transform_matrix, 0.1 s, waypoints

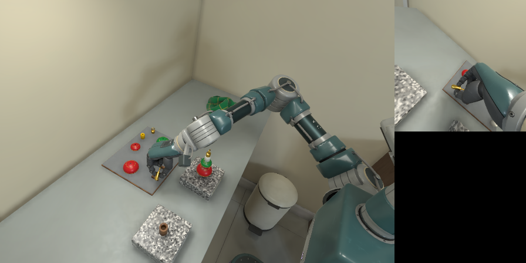R 556 91 877, -1 13 -99, 94 35 4, 2, tips 15 34 124, 16 57 125, 6 44 67, -10 41 60, -21 40 54. Camera 286 387 1429, 35 -66 -67, -81 -57 14
matrix: -0.352 0.936 -0.010 0.556 0.928 0.350 0.128 0.091 0.123 0.036 -0.992 0.877; gripper: 0.002; thumb: 0.015 0.034 0.124; index: 0.016 0.057 0.125; middle: 0.006 0.044 0.067; ring: -0.010 0.041 0.060; little: -0.021 0.040 0.054

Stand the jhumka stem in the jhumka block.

matrix: -0.403 0.914 0.042 0.548 0.914 0.399 0.072 0.098 0.049 0.067 -0.997 0.879; gripper: 0.000; thumb: 0.016 0.038 0.123; index: 0.017 0.053 0.124; middle: 0.006 0.044 0.068; ring: -0.010 0.040 0.061; little: -0.020 0.040 0.055
